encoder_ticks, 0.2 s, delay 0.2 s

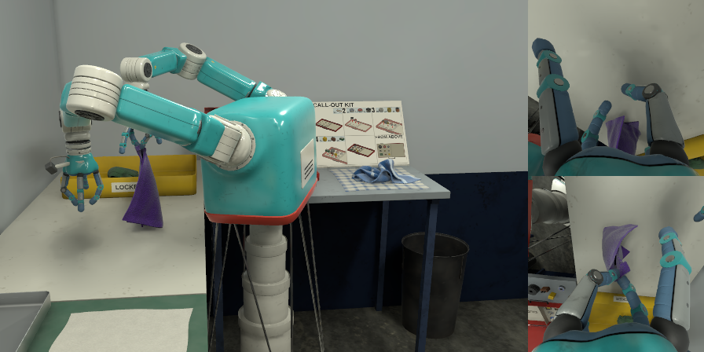R joints 124 19 -81 83 -59 85 -76, 348 85 253, -1 0 -100, 96 -27 -1, 0, tips 0 0 121, 76 0 122, 0 10 121, -76 0 122. L joints 114 79 -110 118 -71 71 82, 404 303 150, -1 -1 -100, 87 49 -1, 24, tips 0 19 123, 92 0 112, 0 -19 123, -95 0 109. Torso joints 380. Base. Camera -384 1455 573, 25 -93 -26, -97 -26 0
3453,2263,1131,2992,1378,3017,1182,0,0,0,121,76,0,122,0,10,121,-76,0,122,3348,2945,795,3392,1244,2851,2979,24,0,19,123,92,0,112,0,-19,123,-95,0,109,380,0,0,2048

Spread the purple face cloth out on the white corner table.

3426,2267,1113,3038,1351,2981,1202,0,0,25,98,75,0,122,0,-25,89,-75,0,122,3348,2945,795,3392,1244,2851,2979,24,0,19,123,96,0,108,0,-19,123,-97,0,108,380,0,0,2048
